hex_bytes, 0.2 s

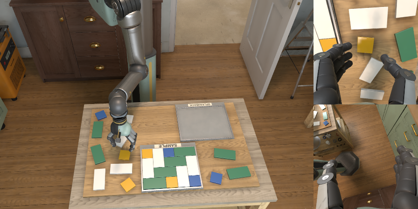R -671 731 1576, -9 80 -60, -99 1 16, 126, tips 0 -75 145, 23 74 147, 0 74 147, -23 74 147. L -155 1135 760, 2 99 -16, -99 3 10, 63, tips 0 43 145, 23 -38 147, 0 -38 147, -23 -38 147. Base. Camera 2063, 0 75 66, 100 0 0

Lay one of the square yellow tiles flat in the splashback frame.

80080080080080080000080080080080080080080080080080080080080280C8887FC7C18008998007EF801800800800800800800800800800800800800
